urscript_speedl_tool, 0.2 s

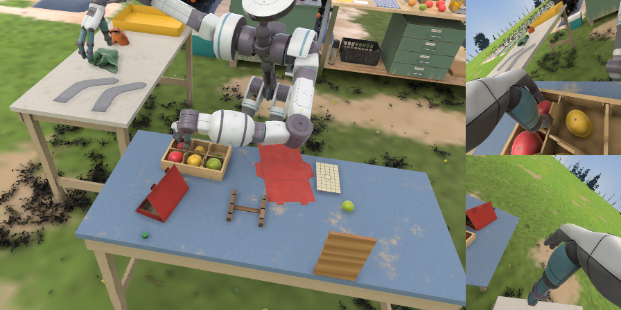R -521 655 1396, 0 100 0, -38 0 -92, 119, tips 21 -14 152, 30 130 154, 6 130 155. L -168 1029 1242, -2 100 4, 53 4 -85, 20, tips 22 -31 153, 22 -87 154, 9 -55 79. Base. Camera 1074, 4 65 75, 100 -6 0

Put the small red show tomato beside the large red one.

speedl(in_tool([0.000, 0.000, 0.000, 0.00, 0.00, 0.00]), a=5) # right
rq_move(0) # right
set_thumb([0.000, 0.000, 0.000]) # right
set_index([0.000, 0.000, 0.000]) # right
set_middle([0.000, 0.000, 0.000]) # right
speedl(in_tool([-0.002, 0.000, 0.002, 0.00, 0.00, 0.00]), a=5) # left
rq_move(246) # left
set_thumb([0.001, 0.011, 0.002]) # left
set_index([0.000, -0.007, 0.002]) # left
set_middle([0.000, 0.000, 0.000]) # left
set_base([0.000, 0.000, 0.00])
